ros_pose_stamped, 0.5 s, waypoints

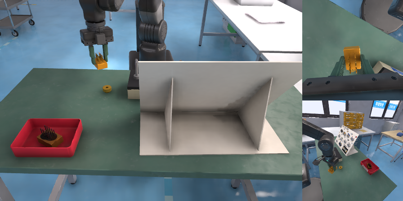R 368 -243 98, 2 -2 -100, -43 90 -2, 39. Base. Camera 1194 -120 485, -81 8 -58, 9 100 1
pose: {position: {x: 0.3677, y: -0.2429, z: 0.0976}, orientation: {x: -0.222, y: 0.975, z: -0.010, w: 0.007}}
gripper: {position: 0.0390}
base: {forward: 0.0000, left: 0.0000, turn_left: 0.000}

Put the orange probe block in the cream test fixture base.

pose: {position: {x: 0.4096, y: -0.1129, z: 0.1827}, orientation: {x: -0.454, y: 0.891, z: -0.023, w: 0.011}}
gripper: {position: 0.0250}
base: {forward: 0.0000, left: -0.0001, turn_left: 0.000}
